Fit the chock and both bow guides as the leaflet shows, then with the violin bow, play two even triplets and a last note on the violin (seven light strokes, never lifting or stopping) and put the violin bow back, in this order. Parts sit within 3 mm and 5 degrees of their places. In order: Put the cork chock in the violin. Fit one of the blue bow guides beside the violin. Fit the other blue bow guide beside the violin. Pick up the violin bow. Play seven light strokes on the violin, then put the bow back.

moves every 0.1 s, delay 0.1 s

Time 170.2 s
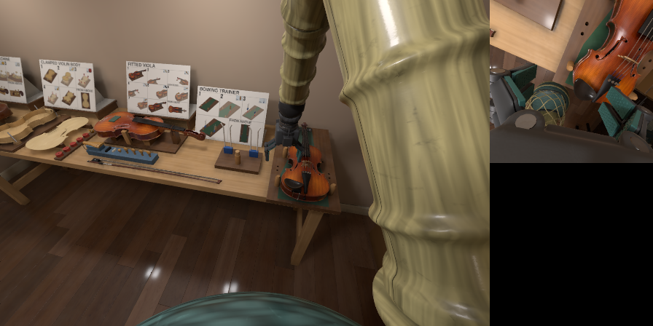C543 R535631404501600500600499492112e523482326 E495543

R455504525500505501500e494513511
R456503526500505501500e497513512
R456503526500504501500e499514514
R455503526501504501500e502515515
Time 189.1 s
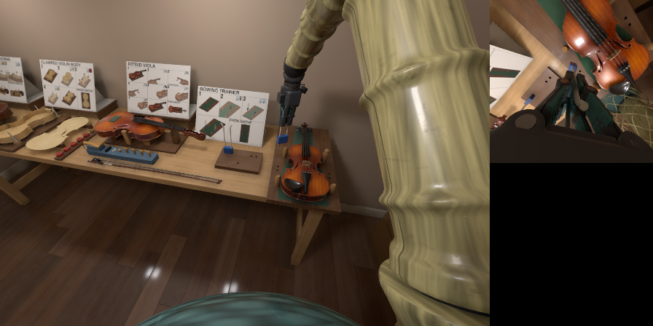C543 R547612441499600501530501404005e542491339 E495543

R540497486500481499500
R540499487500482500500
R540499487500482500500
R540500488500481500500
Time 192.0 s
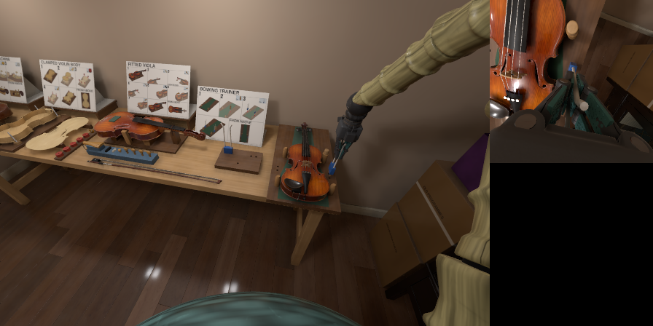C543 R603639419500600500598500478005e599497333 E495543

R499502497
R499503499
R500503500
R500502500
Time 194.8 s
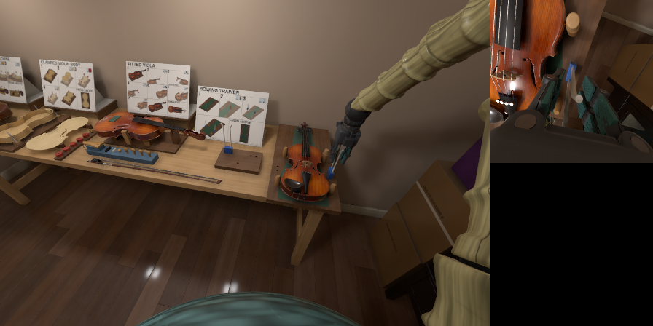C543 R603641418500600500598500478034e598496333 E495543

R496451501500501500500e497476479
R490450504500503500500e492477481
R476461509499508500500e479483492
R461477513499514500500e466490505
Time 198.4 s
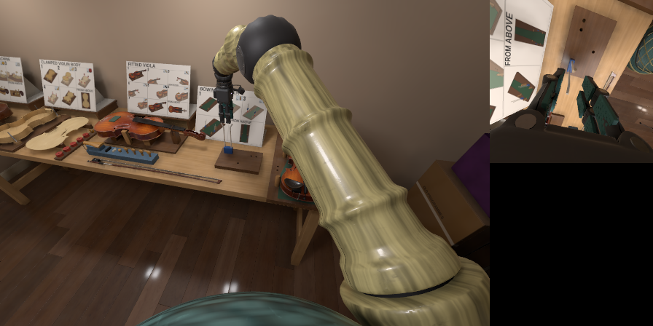C543 R479619462500600500478500402034e510525352 E495543

hold
hold
R499507499
R498516499
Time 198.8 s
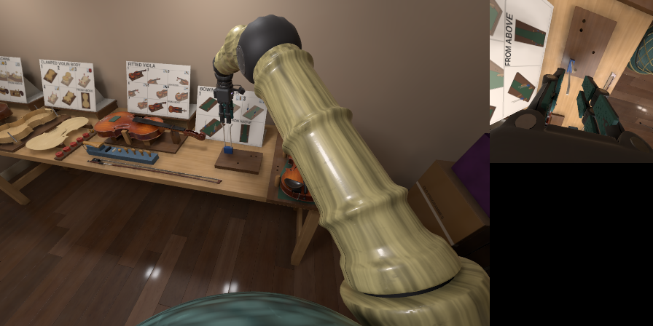C543 R479619462500600500478500402034e510525352 E495543

R497525499
R498531499
R499533499
R500531500
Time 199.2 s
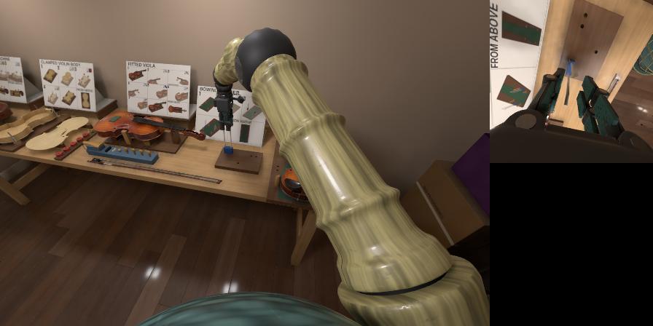C543 R478633462500600500478500402034e509532354 E495543

R500529499
R500525499
R499519499
R499511500
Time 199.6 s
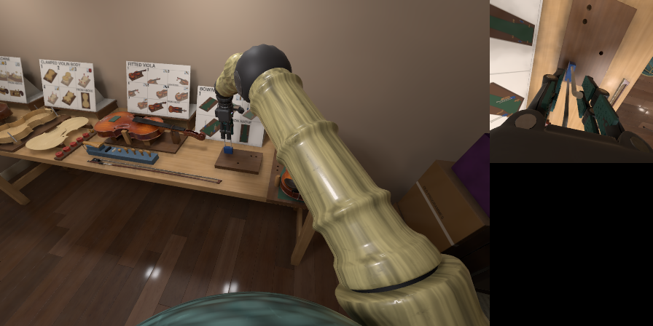C543 R478644462500600500478500402034e508538356 E495543

R500505500
hold
hold
hold
R500500500500500500466
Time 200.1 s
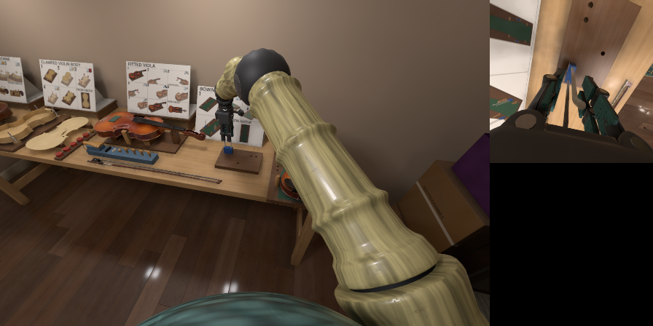C543 R478646462500600500478500402034e508538357 E495543

hold
hold
hold
hold
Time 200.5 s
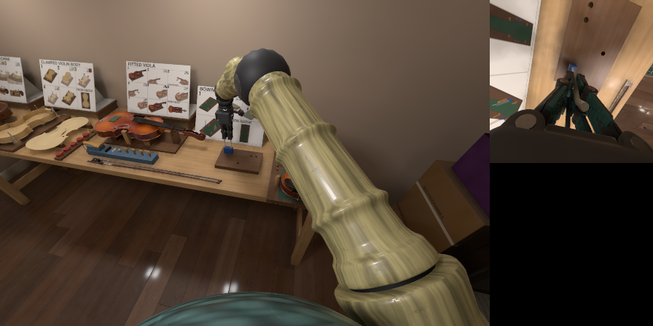C543 R478646462500600500478500402005e508539357 E495543

R499499499
R499496499
R500489499
R501479499
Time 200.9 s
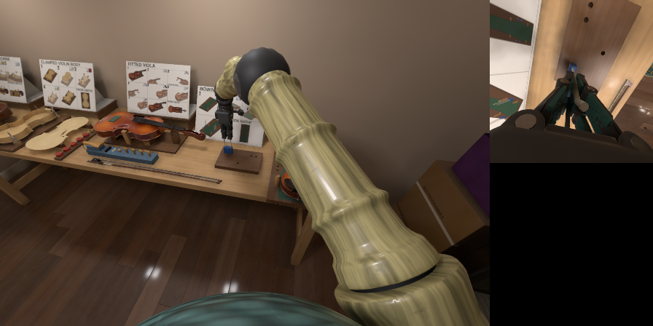C543 R478644462500600500478500402005e508537356 E495543

R503468498500498500500
R509468495500493500500
R518479490499487500500
R525491487499483500500
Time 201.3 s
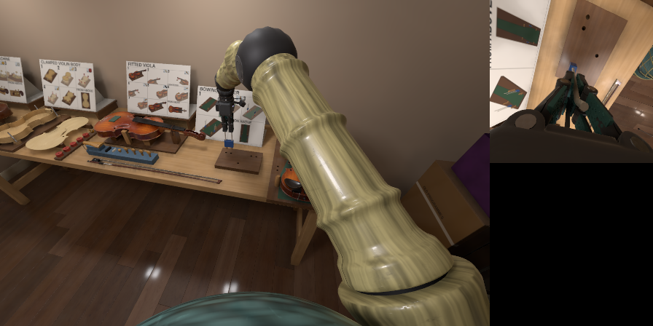C543 R481633460500600501486501401005e510529354 E495543

R526497487500481501500
R525498487500481500500
R524498486499481500500
R525498487499481500500e525483498
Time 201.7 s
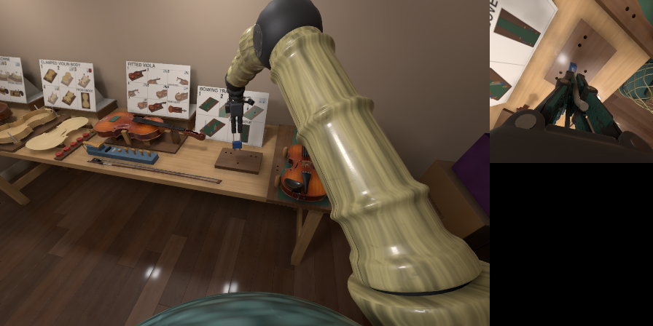C543 R492631454500600500514500401005e518518352 E495543

R526499487500482500500e526482497
R526499487500482500500
R524498486500481500500
R524498486500481500500
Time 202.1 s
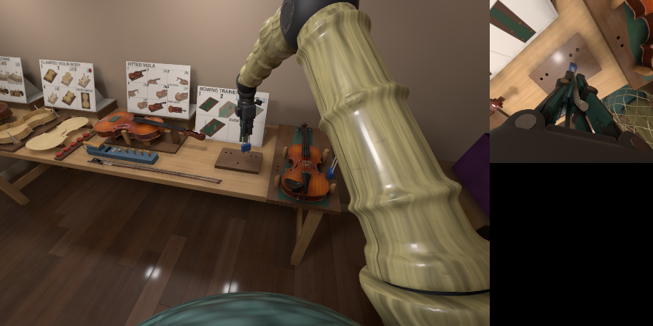C543 R503631449500600500542500409005e528510350 E495543

R526498487500482500500
R526498487499482500500
R525499487499482500500
R524498487500482500500
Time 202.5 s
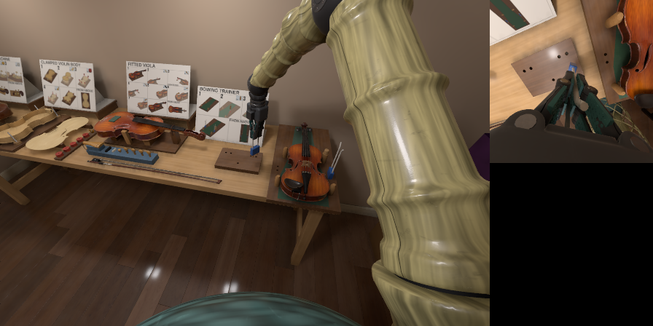C543 R515630443500600500566500425005e539504348 E495543

R525498486500481500500
R525499487500481500500
R525499488500482500500
R527503490499482500500e532497497
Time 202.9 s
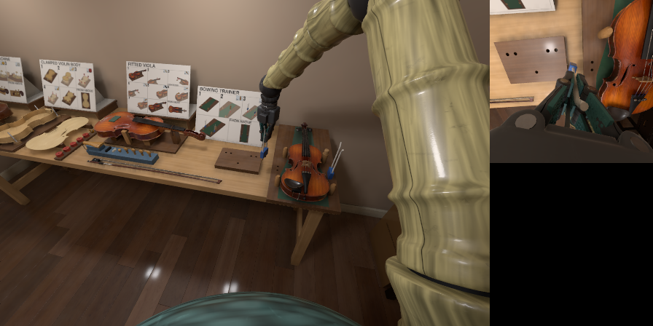C543 R526630437500600500585500447005e551499346 E495543

R529507494500482500500e533502500
R528511498500484500500e529507503
R525513502500487500500
R519512503500491500500
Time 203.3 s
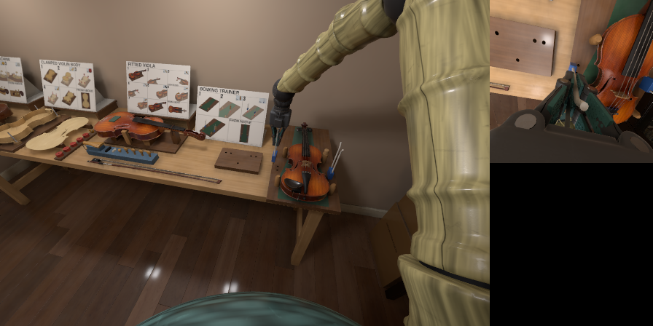C543 R538634435500600500595500470005e565500346 E495543

R513509503500494500500
R507505502500496499500
hold
hold
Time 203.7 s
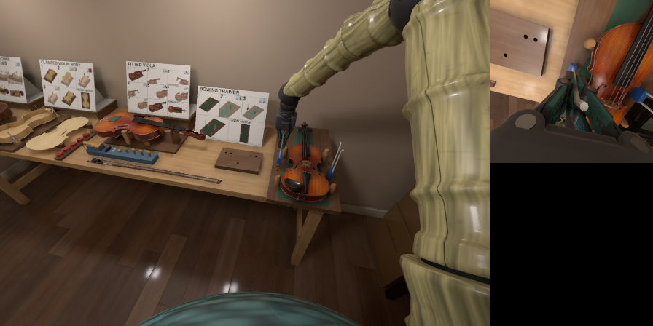C543 R543637436500600500598500478005e570503347 E495543

R500499500
hold
R500500499
R498501497
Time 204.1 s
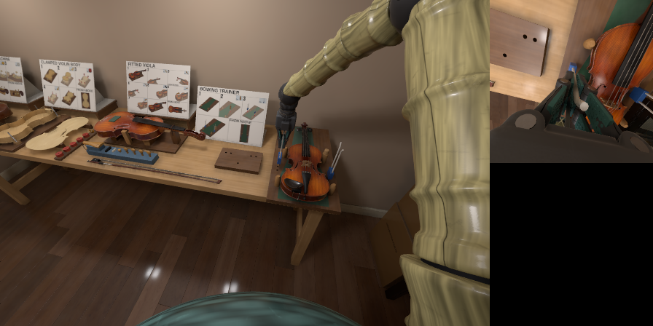C543 R543637436500600500598500478005e570503347 E495543

R498502495
R498502494
R499502494
R499502495
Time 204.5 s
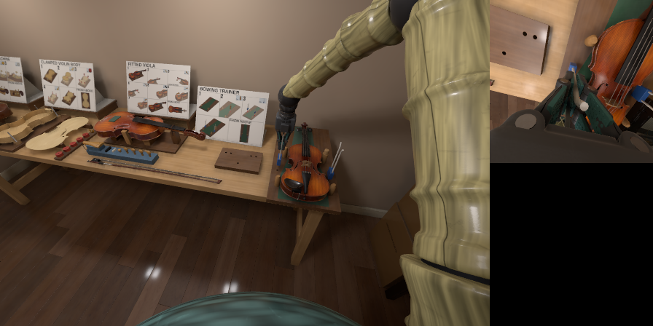C543 R543638434500600500598500478005e570503347 E495543

R498502496
R498502495
R499502496
R500502498
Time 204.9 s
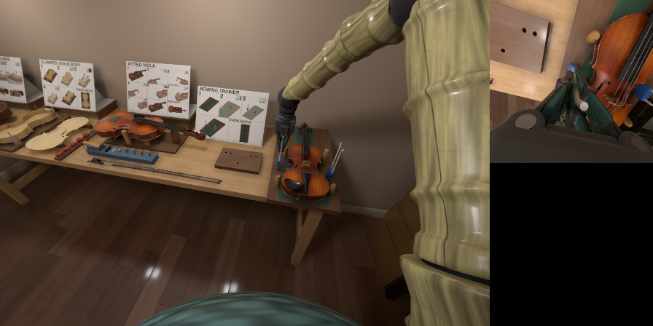C543 R542640432500600500598500478005e570502347 E495543

R500503499
R499503500
R499502500
R500501500
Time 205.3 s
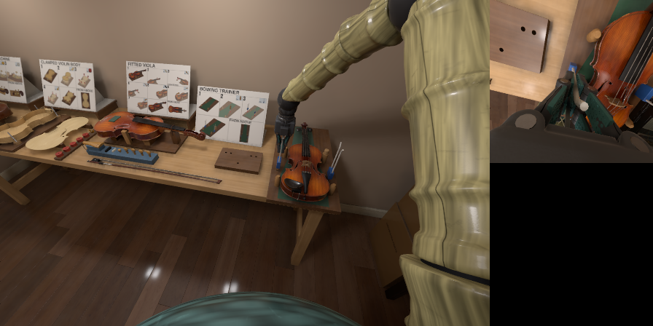C543 R542641432500600500598500478005e569503347 E495543

R500502499
R500502500
R500503500
R500504500
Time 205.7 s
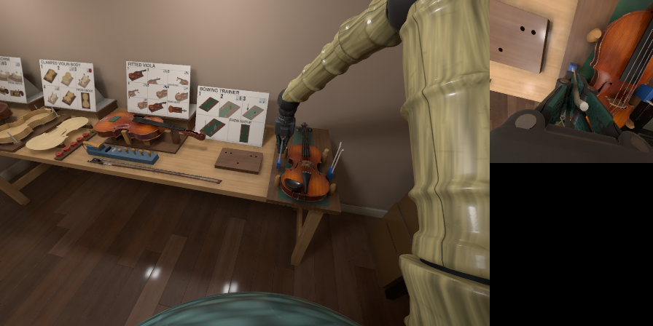C543 R542642432500600500598500478005e569503347 E495543

R500505499
R500505499500500500500
R499505499
R499505500
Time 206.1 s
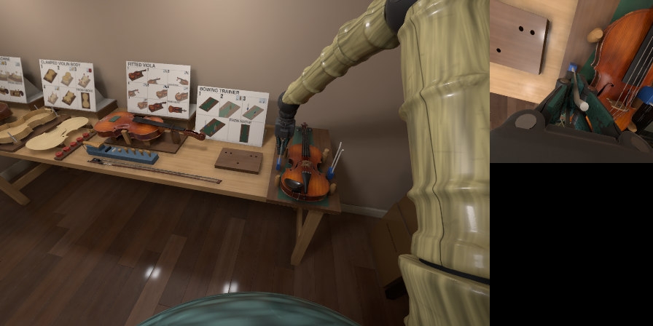C543 R542644432500600501598500478005e569504348 E495543

R500505500
R500504500
R500503499
hold
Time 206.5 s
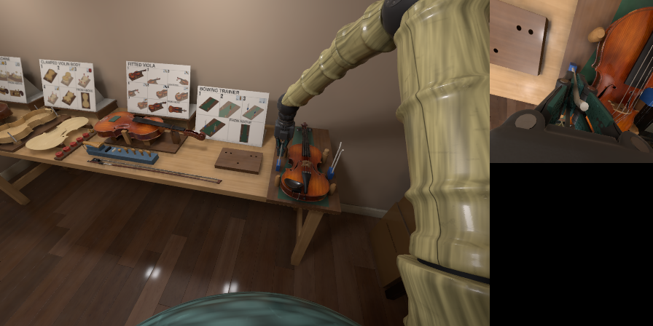C543 R542646432500600500598500478005e569505349 E495543

hold
hold
R500501500499500500540
R500501500499500500540
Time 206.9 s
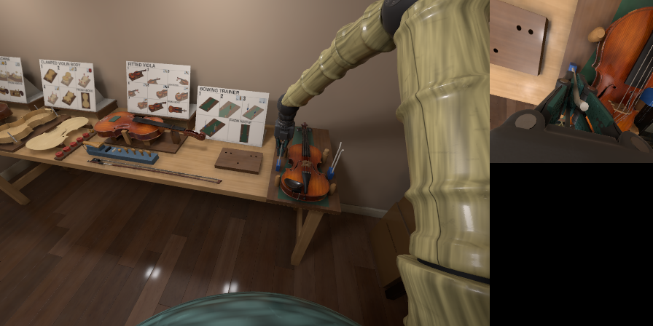C543 R542646432500600501598500478005e569505349 E495543

R500500500500500500540
R499499500500500500521
hold
hold
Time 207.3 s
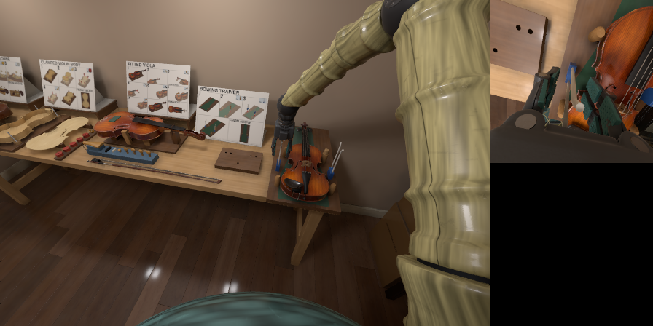C543 R542646432500600500598500478050e569506349 E495543

R500498500
R500490499
R500480499
R500468500e506484488
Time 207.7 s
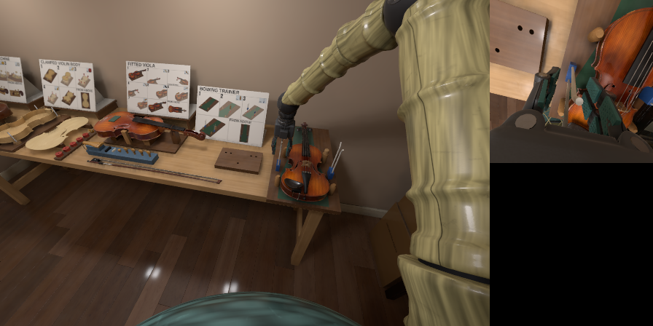C543 R542643432500600500598500478050e569505348 E495543

R499460500e508481485
R499454501
R498453502500498500500
R493458508500493500500
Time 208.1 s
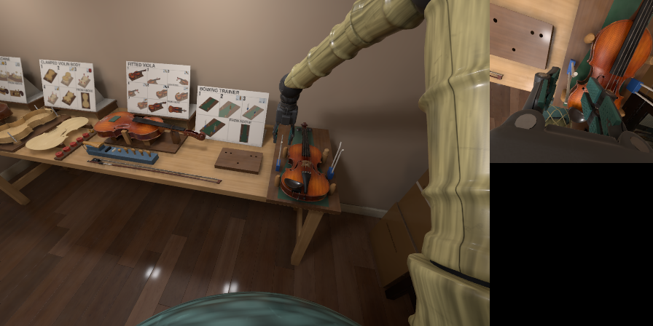C543 R542625432500600500598500478050e571496342 E495543

R487467515500489500500
R483480521499486500500
R481490523499484500500
R480494524500483500500
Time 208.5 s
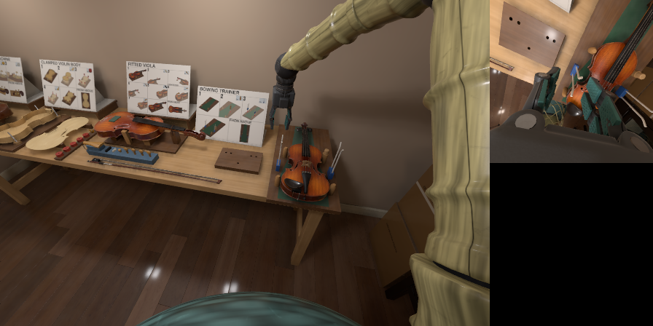C543 R536612439500600500600500496050e571494340 E495543

R481494523501483500500
R481494523501483500500
R481494522500483500500
R482495521500484500500
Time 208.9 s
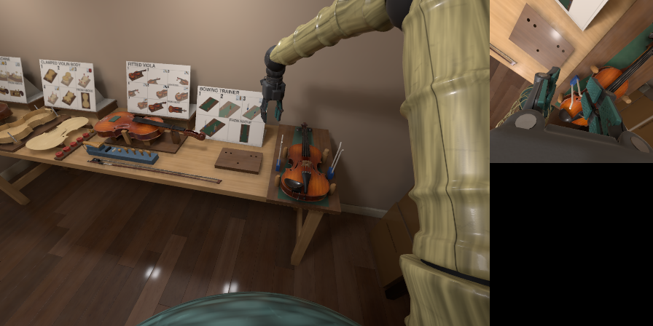C543 R528610449500600500597500522050e567501346 E495543

R483495520501486501500
R486495516501489501500
R490496512500491500500
R494498506
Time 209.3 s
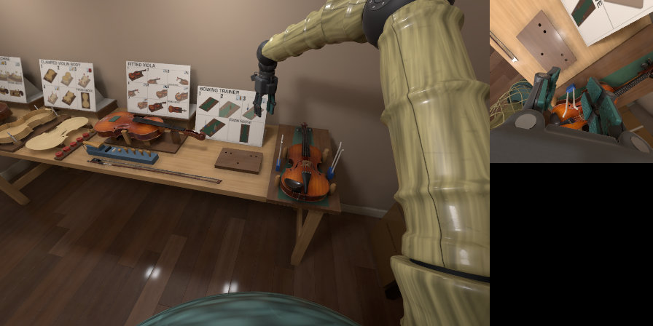C543 R521607457500600500591500541050e563509352 E495543

R498500502501499500500
Re505500500
hold
hold
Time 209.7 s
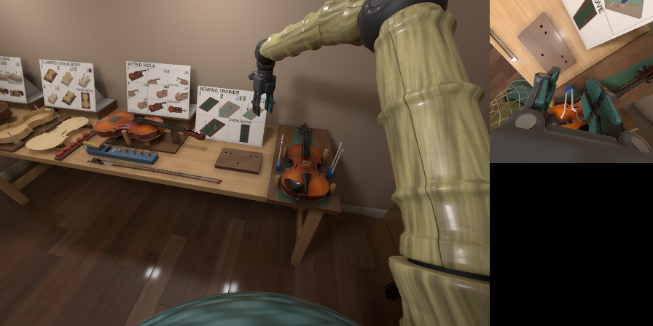C543 R521607459500600500590500544050e563511353 E495543

hold
hold
R499499499
hold
